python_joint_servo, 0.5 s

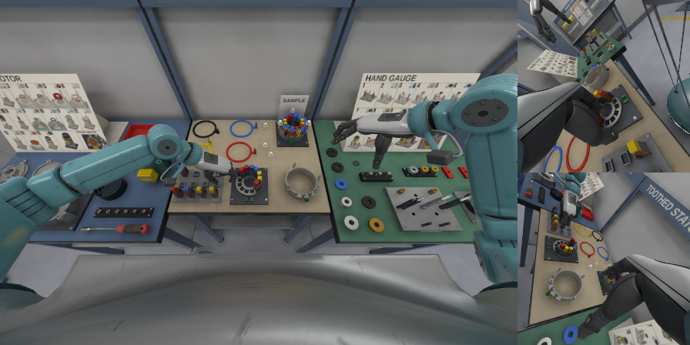R joints 21 45 -1 130 68 -93 -5, 388 -254 252, 0 0 -100, 71 71 0, 96, tips 15 -12 123, 21 106 124, 4 106 125. L joints 48 47 -66 110 76 -56 -32, 384 119 102, 1 1 -100, -13 99 0, 20, tips 15 -22 125, 15 -71 126, 7 -43 73. Torso joints 392. Base. Camera 109 0 613, 51 0 -86, 0 -100 0
right.servo_j([0.368, 0.788, -0.024, 2.269, 1.188, -1.631, -0.095])
right.gripper.move(0.096)
right.move_thumb(0.015, -0.012, 0.123)
right.move_index(0.021, 0.106, 0.124)
right.move_middle(0.004, 0.106, 0.125)
left.servo_j([0.839, 0.814, -1.152, 1.913, 1.327, -0.984, -0.551])
left.gripper.move(0.020)
left.move_thumb(0.015, -0.022, 0.125)
left.move_index(0.015, -0.071, 0.126)
left.move_middle(0.007, -0.043, 0.073)
torso.move(0.392)
base.move(0.000, 0.000, 0.000)

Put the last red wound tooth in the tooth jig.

right.servo_j([0.369, 0.788, -0.025, 2.270, 1.187, -1.632, -0.094])
left.servo_j([0.542, 1.115, -0.980, 2.180, 0.766, -0.841, 0.351])
left.move_index(0.015, -0.072, 0.126)
left.move_middle(0.007, -0.044, 0.074)
